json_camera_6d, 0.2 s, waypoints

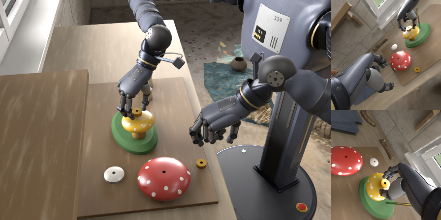R -83 3 1018, 1 76 65, -74 44 -51, 34, tips 14 22 125, 23 71 125, 6 71 125, -10 41 59, -22 40 54. L 118 69 820, 1 77 64, 100 0 -1, 54, tips 15 -12 124, 23 -81 125, 6 -81 126, -10 -40 66, -21 -39 59. Base. Camera 793, -1 -77 -64
{"right": {"position": [-0.083, 0.003, 1.018], "rotation": [0.672, 0.471, -0.571, -0.740, 0.442, -0.507], "gripper": 0.034, "thumb": [0.014, 0.022, 0.125], "index": [0.023, 0.071, 0.125], "middle": [0.006, 0.071, 0.125], "ring": [-0.010, 0.041, 0.059], "little": [-0.022, 0.040, 0.054]}, "left": {"position": [0.118, 0.069, 0.820], "rotation": [0.009, -0.642, 0.767, 1.000, -0.002, -0.014], "gripper": 0.054, "thumb": [0.015, -0.012, 0.124], "index": [0.023, -0.081, 0.125], "middle": [0.006, -0.081, 0.126], "ring": [-0.010, -0.040, 0.066], "little": [-0.021, -0.039, 0.059]}, "base": [0.000, 0.000, 0.000]}

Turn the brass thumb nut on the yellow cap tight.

{"right": {"position": [-0.083, 0.002, 1.018], "rotation": [0.904, 0.263, -0.337, -0.427, 0.581, -0.693], "gripper": 0.034, "thumb": [0.014, 0.023, 0.125], "index": [0.024, 0.070, 0.125], "middle": [0.006, 0.071, 0.125], "ring": [-0.010, 0.041, 0.064], "little": [-0.021, 0.040, 0.057]}, "left": {"position": [0.118, 0.069, 0.820], "rotation": [0.009, -0.642, 0.767, 1.000, -0.003, -0.014], "gripper": 0.055, "thumb": [0.015, -0.012, 0.124], "index": [0.023, -0.082, 0.125], "middle": [0.006, -0.082, 0.125], "ring": [-0.010, -0.041, 0.065], "little": [-0.022, -0.039, 0.059]}, "base": [0.000, 0.000, 0.000]}
